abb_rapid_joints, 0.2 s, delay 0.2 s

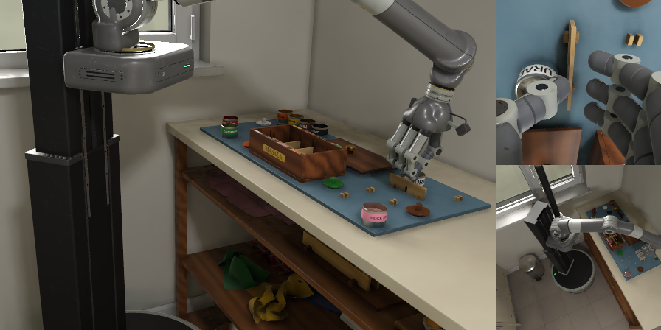R joints -13 70 4 53 -23 81 122, 712 185 80, -20 1 -98, -64 -76 12, 16, tips 0 -21 176, 30 18 178, 0 18 178, -30 18 177. Torso joints 886. Base. Camera 737 -1137 516, -30 90 -33, 94 33 4
MoveAbsJ [-12.8,69.6,3.8,53.0,-23.5,81.0,122.1], vmax, fine, tool0;
g_MoveTo 15.6;
Set_thumb [0.0,-20.6,175.5];
Set_index [30.3,18.0,177.5];
Set_middle [0.0,18.4,177.9];
Set_ring [-30.3,18.0,177.5];
Set_torso [886.0];
Set_base [0.0,0.0,0.0];

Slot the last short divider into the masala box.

MoveAbsJ [-12.6,74.7,3.3,48.3,-22.3,79.8,123.4], vmax, fine, tool0;
g_MoveTo 15.9;
Set_thumb [0.0,-21.1,175.5];
Set_index [30.3,18.1,177.5];
Set_middle [0.0,17.8,177.9];
Set_ring [-30.3,18.1,177.4];
